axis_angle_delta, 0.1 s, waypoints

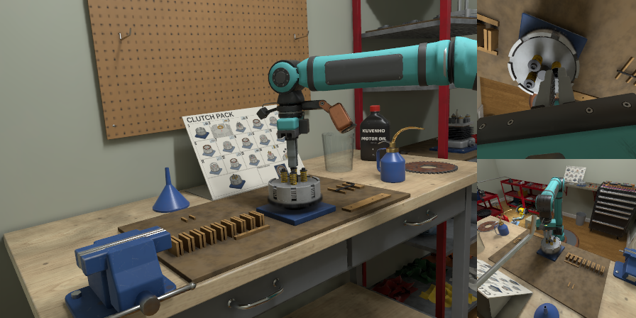R 700 183 143, 0 0 -100, 46 -89 0, 8. Camera 3 968 361, 75 -64 -19, -66 -75 -8

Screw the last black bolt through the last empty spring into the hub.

position: -0.1 -0.1 0.0; rotation: 0.58 0.38 0.72 0.5; gripper: 1.8
